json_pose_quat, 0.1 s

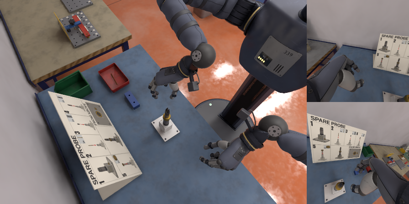R 504 -179 1091, 9 9 -99, 64 -77 -1, 42, tips 14 18 125, 24 75 125, 6 75 125, -10 40 66, -22 39 59. L 535 68 1054, 24 -56 -79, -92 -40 0, 13, tips 15 -27 124, 15 -67 126, 7 -43 74, -10 -40 66, -21 -39 60. Base. Camera 768 80 1723, -30 -37 -88, -76 65 -1
{"right": {"position": [0.504, -0.179, 1.091], "rotation": [0.025, -0.939, -0.339, -0.058], "gripper": 0.042, "thumb": [0.014, 0.018, 0.125], "index": [0.024, 0.075, 0.125], "middle": [0.006, 0.075, 0.125], "ring": [-0.010, 0.040, 0.066], "little": [-0.022, 0.039, 0.059]}, "left": {"position": [0.535, 0.068, 1.054], "rotation": [0.179, 0.791, -0.518, 0.271], "gripper": 0.013, "thumb": [0.015, -0.027, 0.124], "index": [0.015, -0.067, 0.126], "middle": [0.007, -0.043, 0.074], "ring": [-0.010, -0.040, 0.066], "little": [-0.021, -0.039, 0.060]}, "base": [0.000, 0.000, 0.000]}

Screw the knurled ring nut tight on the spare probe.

{"right": {"position": [0.500, -0.216, 1.101], "rotation": [0.057, -0.917, -0.375, -0.120], "thumb": [0.014, 0.018, 0.124], "middle": [0.006, 0.075, 0.124], "little": [-0.021, 0.039, 0.059]}, "left": {"position": [0.535, 0.067, 1.054], "rotation": [0.179, 0.792, -0.518, 0.271], "thumb": [0.015, -0.028, 0.124], "middle": [0.007, -0.043, 0.075]}}
